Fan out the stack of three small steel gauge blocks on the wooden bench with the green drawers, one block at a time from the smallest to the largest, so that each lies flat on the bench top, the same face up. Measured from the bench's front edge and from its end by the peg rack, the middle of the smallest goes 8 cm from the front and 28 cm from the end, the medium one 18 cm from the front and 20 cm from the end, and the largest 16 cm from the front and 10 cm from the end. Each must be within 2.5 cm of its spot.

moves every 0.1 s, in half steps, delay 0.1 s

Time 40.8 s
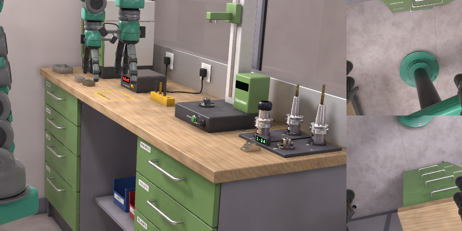C514 R473572644500600500470500595126t500425646i512574647m488574647e414493623 L437589734500600500530500405126t500575645i512426647m488426647e378508713

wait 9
R501502501
R516508510t500506500i500494500m500494500
R530516521501498499500t500512500i500489500m500489500
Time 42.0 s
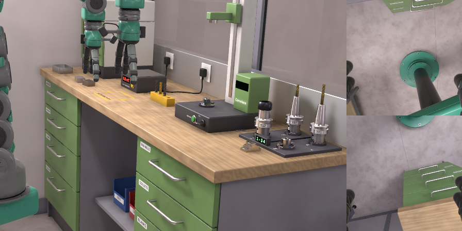C514 R473572644500600500470500595126t500425646i512574647m488574647e415493624 L437589734500600500530500405126t500575645i512426647m488426647e378508713

R547524532503496497500i500489500m500489500
R560530539503496497500t500510499i500490499m500490499
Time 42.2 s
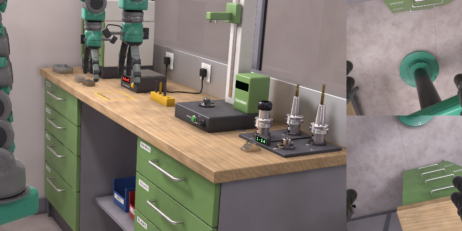C514 R477574647501600501469499595115t500433646i512565647m488565647e420494626 L437589734500600500530500405126t500575645i512426647m488426647e378508713

R569536546501496496500t500507500i500489500m500489500
R574538551503494494500t500506500i500489500m500489500
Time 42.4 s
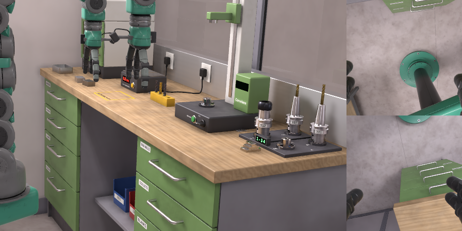C514 R484578651501600501468499595104t500439646i512560647m488560647e427496629 L437589734500600500530500405126t500575645i512426647m488426647e378508713

R577538551504494493500t500505500i500488500m500488500
R577538551504494493500t500506500i500489499m500489499
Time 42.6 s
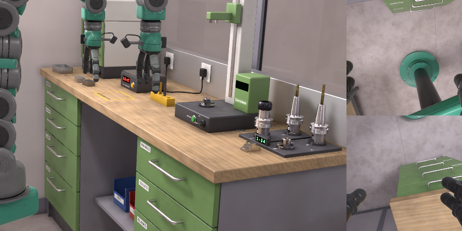C514 R492582656502600502466499594094t500442646i512553647m488553647e435499633 L437589734500600500530500405126t500575645i512426647m488426647e378508713

R577540551504496493500t500507500i500489494m500489494
R578542552506496494500t500508500i500488489m500488489
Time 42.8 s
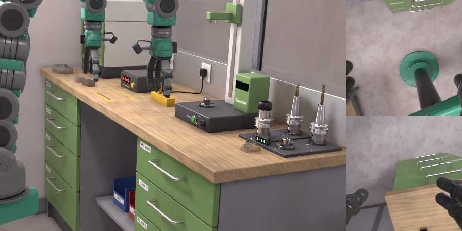C514 R502587663504600503464498593080t500447646i512544645m488544645e443502637 L437589734500600500530500405126t500575645i512426647m488426647e378508713

R577538553506494494500t500509499i500487485m500487485
R575538552504494493500t500509495i500496493m500496493
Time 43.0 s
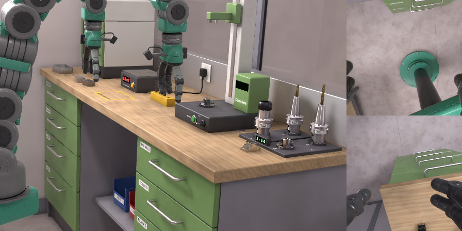C514 R510591668505600505462497592066t500452646i512535637m488535637e451506641 L437589734500600500530500405126t500575645i512426647m488426647e378508713

R577538551504496493500t500509492i500497494m500497494
R577540551504496493500t500509489i500498498m500498498
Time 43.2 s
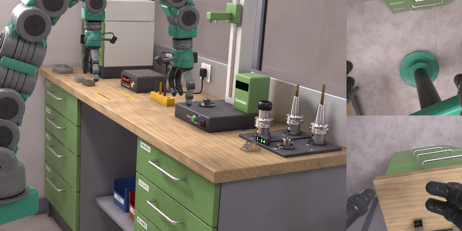C514 R516594672506600506461497592060t500457643i512533633m488533633e458510645 L437589734500600500530500405126t500575645i512426647m488426647e378508713

R578538552506494491500t500510489i500500499m500500499
R577542551504494493500t500509498i500496499m500496499
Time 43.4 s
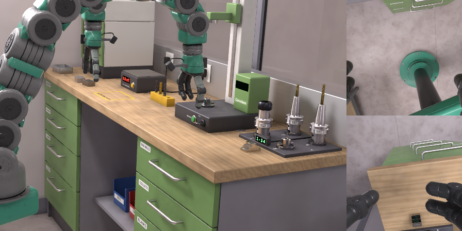C514 R526599679507599507458496591051t500464635i512532632m488532632e465515649 L437589734500600500530500405126t500575645i512426647m488426647e378508713

R578538552504496493500t500497502i500499499m500499499
R577540553504496493500t500499499
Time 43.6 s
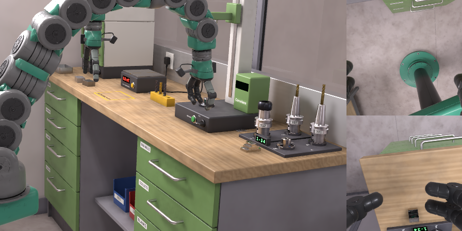C514 R533602683508599508457496590046t500468634i512531632m488531632e473520653 L437589734500600500530500405126t500575645i512426647m488426647e378508713

R578538552506494491500t500501496i500498499m500498499
R577542551504494493500t500510494i500494498m500494498
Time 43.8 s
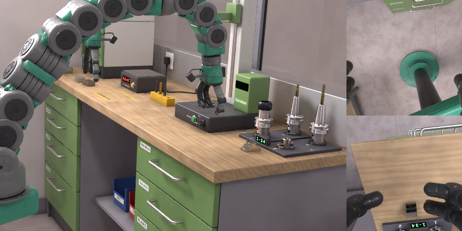C514 R541607688510599509456496589048t500465634i512530631m488530631e479526657 L437589734500600500530500405126t500575645i512426647m488426647e378508713

R577544551504496493500t500502498i500500499m500500499
R571546551504496496500t500499498i500502500m500502500
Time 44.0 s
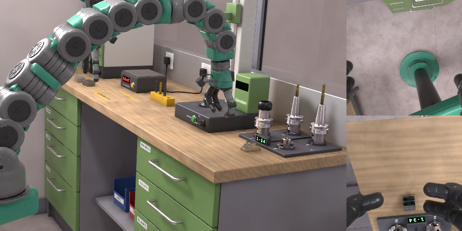C514 R549611694511599510454496588040t500470631i512527630m488527630e486533662 L437589734500600500530500405126t500575645i512426647m488426647e378508713

R571550548504498496500t500497499i500504501m500504501
R568552545
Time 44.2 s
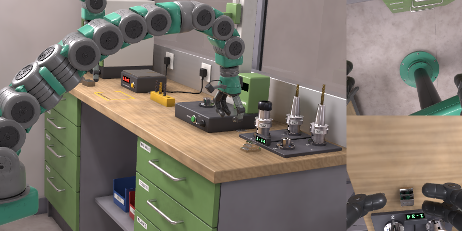C514 R557616699511599512452495588044t500469630i512529630m488529630e493542666 L437589734500600500530500405126t500575645i512426647m488426647e378508713

R560554539
R552552535
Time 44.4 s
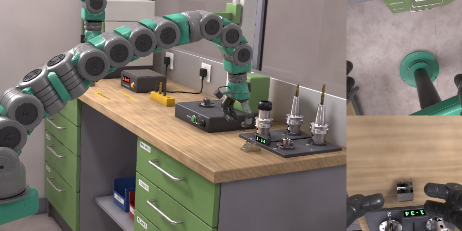C514 R563622703511599512452495588045t500468629i512531630m488531630e499552670 L437589734500600500530500405126t500575645i512426647m488426647e378508713

R541542527e538572518
R530532521
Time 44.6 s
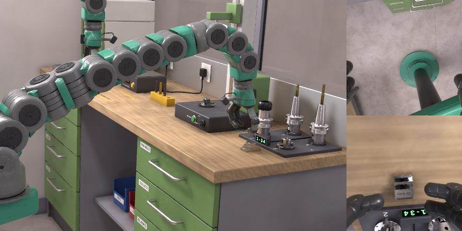C514 R568626706512599512452495588046t500468629i512531630m488531630e504561673 L437589734500600500530500405126t500575645i512426647m488426647e378508713

R518518513
hold
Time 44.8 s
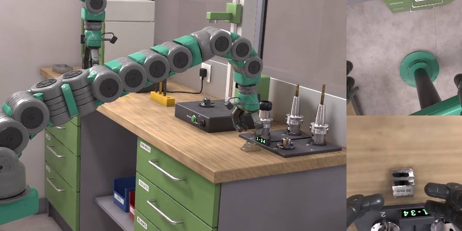C514 R571629709512598512452495588046t500468629i512531630m488531630e506566674 L437589734500600500530500405126t500575645i512426647m488426647e378508713

hold
hold
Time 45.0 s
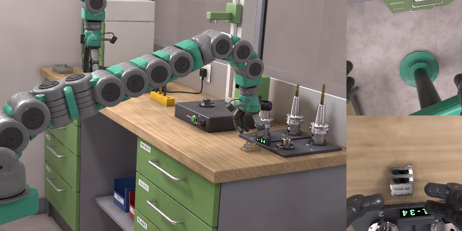C514 R572630709513598513453495588046t500468629i512531630m488531630e506566674 L437589734500600500530500405126t500575645i512426647m488426647e378508713

R503512500
R507524501500502500500
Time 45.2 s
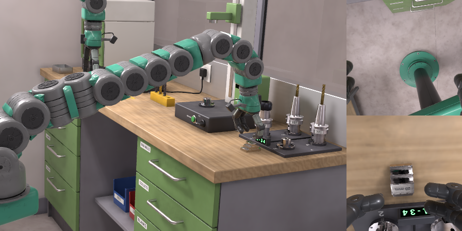C514 R572630709513598513452495588046t500468629i512531630m488531630e506566674 L437589734500600500530500405126t500575645i512426647m488426647e378508713

R508532503
R508530503500502500500
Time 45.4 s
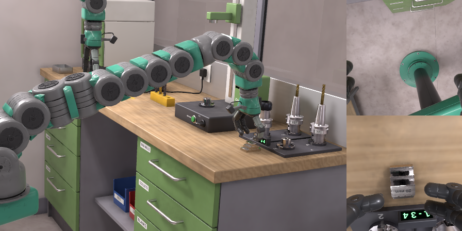C514 R573634709513598512453495588046t500468629i512531630m488531630e507568674 L437589734500600500530500405126t500575645i512426647m488426647e378508713

R506524503
R506518503
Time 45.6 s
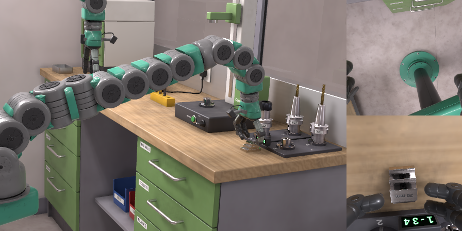C514 R573637709513598512454495589046t500468629i512531630m488531630e507571674 L437589734500600500530500405126t500575645i512426647m488426647e378508713

hold
hold
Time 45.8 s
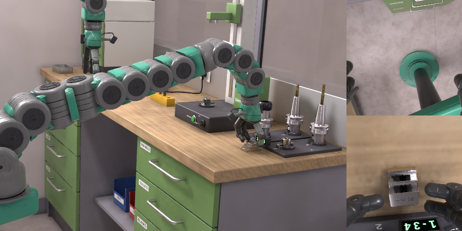C514 R574638709513598512454495589046t500468629i512531630m488531630e508572674 L437589734500600500530500405126t500575645i512426647m488426647e378508713

hold
Rt500505500i500497500m500497500
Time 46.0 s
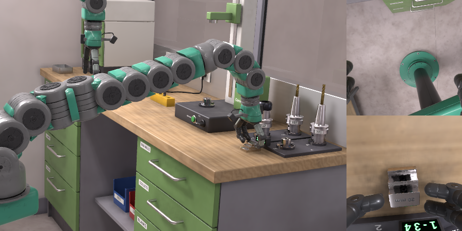C514 R574638709513598512454495589046t500468629i512531630m488531630e507571674 L437589734500600500530500405126t500575645i512426647m488426647e378508713

R500500500t500507500i500492500m500492500
Rt500507500i500488500m500488500
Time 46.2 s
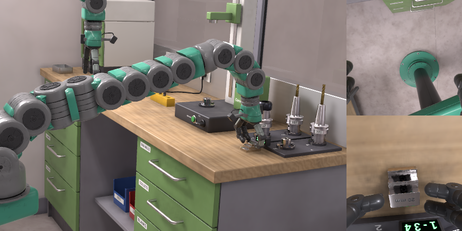C514 R574638709513598512454495589040t500472629i512528630m488528630e507571674 L437589734500600500530500405126t500575645i512426647m488426647e378508713

hold
Rt500499500i500495500m500495500
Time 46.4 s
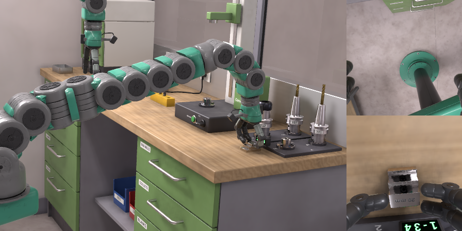C514 R574638709513598512454495589032t500474630i512523631m488523631e507571674 L437589734500600500530500405126t500575645i512426647m488426647e378508713

Rt500500499i500500499m500500499
Rt500503497i500499498m500499498
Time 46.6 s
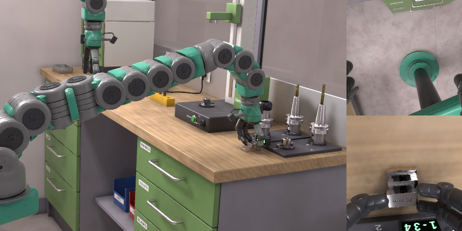C514 R574638709513598512454495589032t500473629i512522631m488522631e507571674 L437589734500600500530500405126t500575645i512426647m488426647e378508713

Rt500506497i500497498m500498498
hold
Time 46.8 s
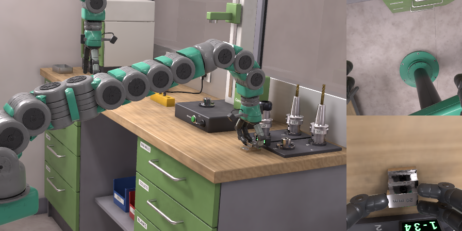C514 R574638709513598512454495589031t500474628i512522630m488522630e507571674 L437589734500600500530500405126t500575645i512426647m488426647e378508713

Rt500507499i500494499m500495499
Ri500494498
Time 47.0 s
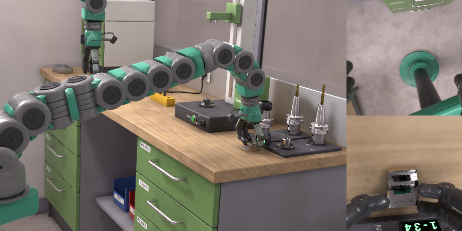C514 R574638709513598512454495589030t500475628i512522630m488522630e507571674 L437589734500600500530500405126t500575645i512426647m488426647e378508713

R500494500
R499488499t500506498m500495499
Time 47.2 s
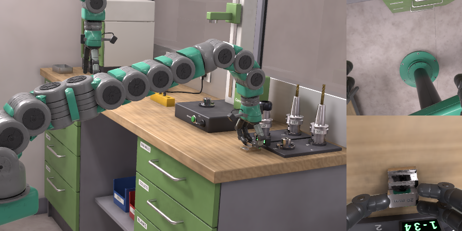C514 R574637709513598512454495589029t500475629i512522631m488521630e507571674 L437589734500600500530500405126t500575645i512426647m488426647e378508713

R494484497i500494498
R493484496t500504499i500495499m500496499
